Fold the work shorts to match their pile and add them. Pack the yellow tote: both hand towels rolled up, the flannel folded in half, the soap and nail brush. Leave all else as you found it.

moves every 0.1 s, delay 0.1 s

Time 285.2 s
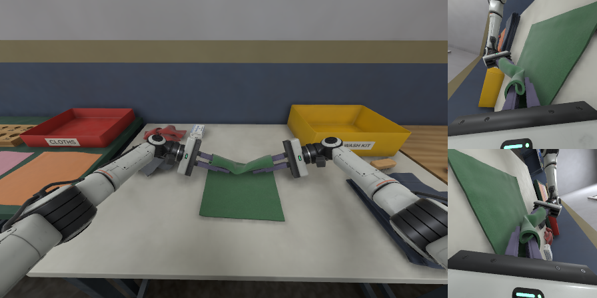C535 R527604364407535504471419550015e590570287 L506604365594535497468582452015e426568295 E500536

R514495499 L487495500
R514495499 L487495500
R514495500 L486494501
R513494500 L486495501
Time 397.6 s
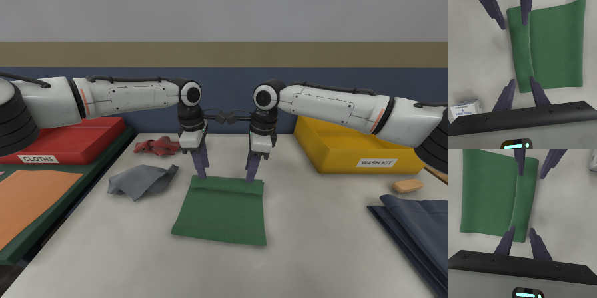C535 R521598349492600505511496599040e583531295 L484598353510599503489504401041e426522297 E500536

hold
hold
R500504501496500501500 L500504501496500501500
R500508502491500501500 L500508503491500501500
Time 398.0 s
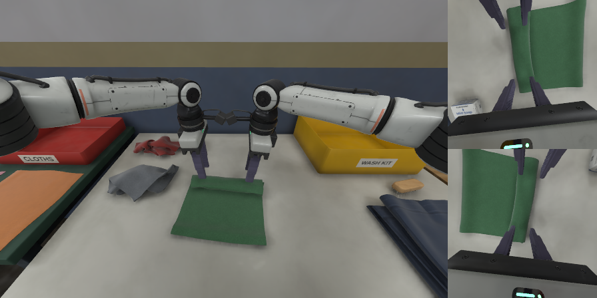C535 R521598349492599506511495599040e583531295 L484598353510599504489505401041e425521297 E500536

R500511503489500501500 L500511503489500501500
R499510503490500501500 L500511503490500501500
R499509503490500501500 L500510502490500501500
R500510503491500501500 L500509502490499501500
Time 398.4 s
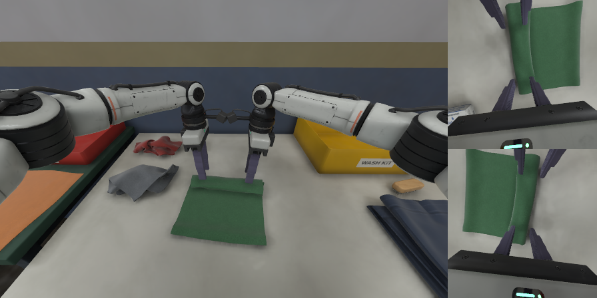C535 R521602350490599491511510599040e576535298 L484602355508599489489490401041e436529300 E500536

R500510501494500500500 L500509501
R500509500 L500509500499500501500
R500509500 L499509501
R500510501501500500500 L500510501
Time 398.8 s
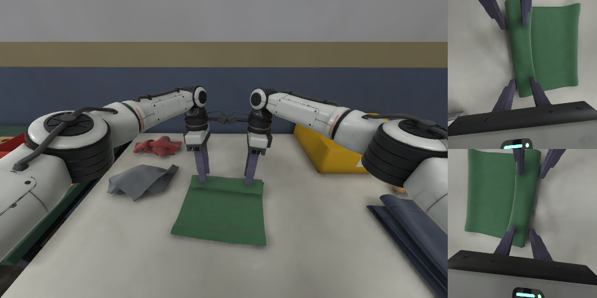C535 R521606351489598482511520597040e568538299 L484606355507598480489481402041e447536301 E500536

R500510501 L500510501
R500508500 L500509500
R500505500 L500505500
hold
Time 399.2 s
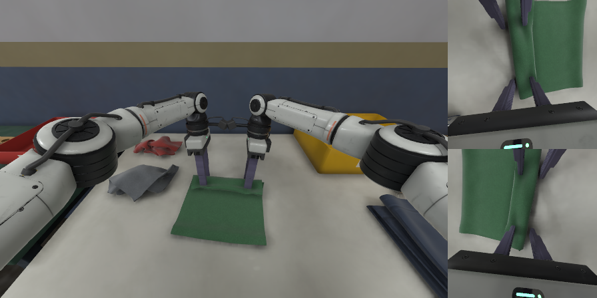C535 R521610351489598482511519598040e568540299 L484610355507598480489481402041e447538301 E500536

hold
R500501500500500500496 L500501501500500500496
L500502501
L500502500
